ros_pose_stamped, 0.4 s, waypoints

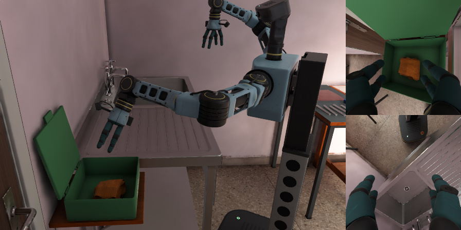R 428 -260 410, 0 1 -100, 19 98 1, 112, tips 19 -66 131, 19 66 131, -19 66 131, -19 -66 131. L 462 618 192, 14 55 -83, 55 -74 -39, 76, tips 19 46 131, 19 -46 131, -19 -46 131, -19 47 131. Base. Camera -149 1273 683, 43 -81 -40, -88 -48 1
right_pose: {position: {x: 0.4277, y: -0.2602, z: 0.4100}, orientation: {x: 0.097, y: 0.995, z: 0.003, w: 0.001}}
right_gripper: {position: 0.1117}
right_thumb: {thumb_x: 0.0186, thumb_y: -0.0659, thumb_z: 0.1311}
right_index: {index_x: 0.0186, index_y: 0.0658, index_z: 0.1312}
right_middle: {middle_x: -0.0186, middle_y: 0.0658, middle_z: 0.1312}
right_ring: {ring_x: -0.0186, ring_y: -0.0657, ring_z: 0.1312}
left_pose: {position: {x: 0.4620, y: 0.6178, z: 0.1915}, orientation: {x: -0.920, y: -0.259, z: -0.150, w: 0.255}}
left_gripper: {position: 0.0764}
left_thumb: {thumb_x: 0.0188, thumb_y: 0.0464, thumb_z: 0.1309}
left_index: {index_x: 0.0186, index_y: -0.0462, index_z: 0.1309}
left_middle: {middle_x: -0.0186, middle_y: -0.0462, middle_z: 0.1308}
left_ring: {ring_x: -0.0186, ring_y: 0.0465, ring_z: 0.1313}
base: {forward: 0.0000, left: 0.0000, turn_left: 0.000}

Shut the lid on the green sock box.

right_pose: {position: {x: 0.4278, y: -0.2601, z: 0.4100}, orientation: {x: 0.097, y: 0.995, z: 0.004, w: 0.001}}
right_thumb: {thumb_x: 0.0186, thumb_y: -0.0658, thumb_z: 0.1312}
right_index: {index_x: 0.0186, index_y: 0.0657, index_z: 0.1312}
right_middle: {middle_x: -0.0186, middle_y: 0.0657, middle_z: 0.1312}
left_pose: {position: {x: 0.5186, y: 0.6798, z: 0.3044}, orientation: {x: -0.880, y: -0.250, z: -0.377, w: 0.141}}
left_gripper: {position: 0.0761}
left_thumb: {thumb_x: 0.0189, thumb_y: 0.0467, thumb_z: 0.1312}
left_index: {index_x: 0.0186, index_y: -0.0460, index_z: 0.1309}
left_middle: {middle_x: -0.0186, middle_y: -0.0465, middle_z: 0.1309}
left_ring: {ring_x: -0.0186, ring_y: 0.0462, ring_z: 0.1313}
base: {forward: 0.0001, left: -0.0001, turn_left: 0.000}
